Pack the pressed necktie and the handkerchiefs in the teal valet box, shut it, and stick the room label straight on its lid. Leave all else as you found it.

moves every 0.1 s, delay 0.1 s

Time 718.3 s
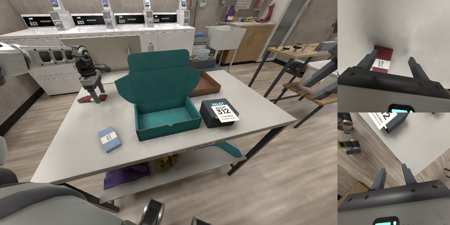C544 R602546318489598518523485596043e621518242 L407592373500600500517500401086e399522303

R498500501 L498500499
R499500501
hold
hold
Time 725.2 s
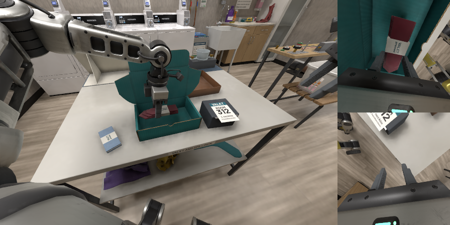C544 R601547319489598518522485596043e621518243 L487584332489599497527500404048e426510315

L501532500
L501515500500500500524
L500505500
hold
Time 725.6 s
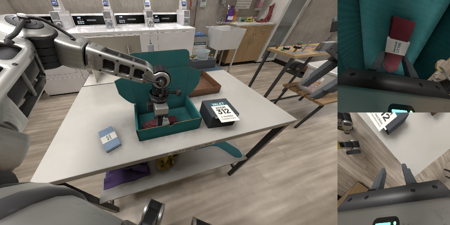C544 R601546319489598518522485596043e621518243 L488598332490599497527500404049e428517317

hold
L500496500
L500479500
L500460500
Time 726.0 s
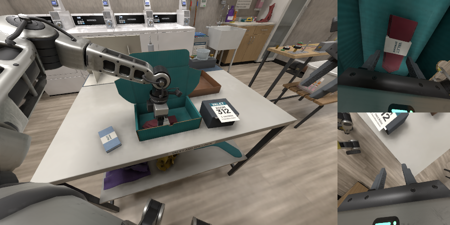C544 R601546319489598518522485596043e621518243 L487598332490599497527500404072e428517317

L500452498
L501454492500500500514
L502463478
L502474468e496483492
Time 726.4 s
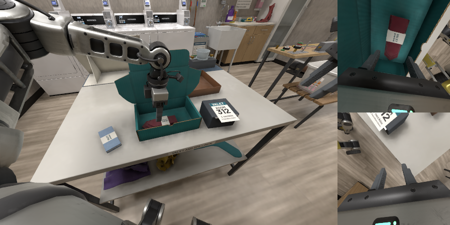C544 R601546319489598518522485596043e621518243 L488579330490599497527500404085e425509314

L501487477
hold
hold
hold
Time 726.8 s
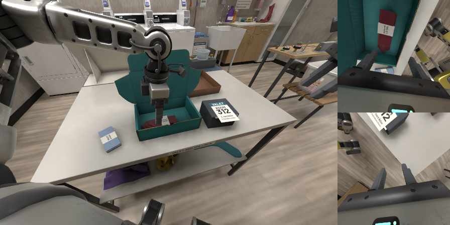C544 R601546319489598518522485596043e621518243 L488572321490599497527500404086e423504312

B500500501
B499500508
B497500522
B495500538
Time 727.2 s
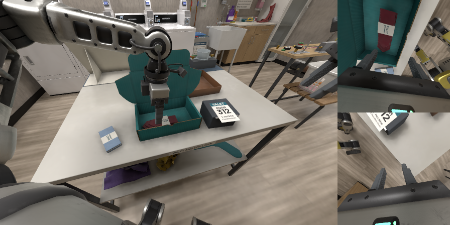C544 R601546319489598518522485596043e621518243 L488572321490599497527500404086e423504312

R498499501 B494500551
L499500500 B493499561
R499500501 B492499567
B492500570
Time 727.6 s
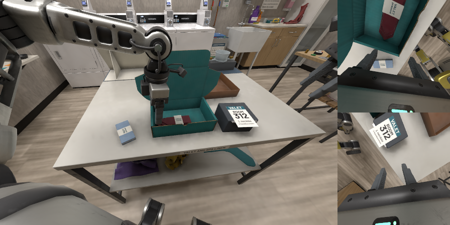C544 R601546319489598518522485596043e621518243 L488572321490599497527500404086e423504312

B492500568
B492499561
B493499551
R501500499 B496500539
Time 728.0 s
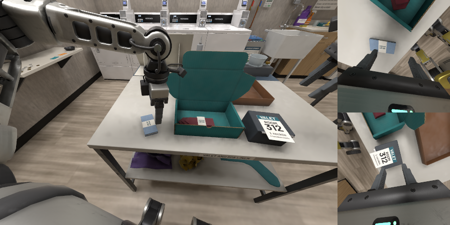C544 R601546319489598517522485596043e621518243 L488572321490599497527500404086e423504312

B498500525
R501500500
R502500498 L502500499
hold
